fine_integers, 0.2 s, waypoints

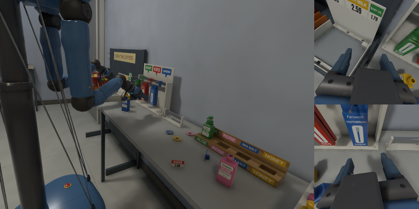R 555 -80 133, 81 -8 -58, 1 -99 14, 71. L 539 339 200, 79 21 -57, 26 -97 0, 74. Base. Camera -146 -933 421, 68 68 -28, 73 -68 10
55474,-7974,13345,26851,1042,13780,7099,53862,33889,20003,-26609,-3512,-13841,7390,0,0,0

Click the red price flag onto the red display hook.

53667,-13016,12856,26975,1916,13129,7099,53850,33860,20016,-26605,-3515,-13834,7390,-10,-9,-2
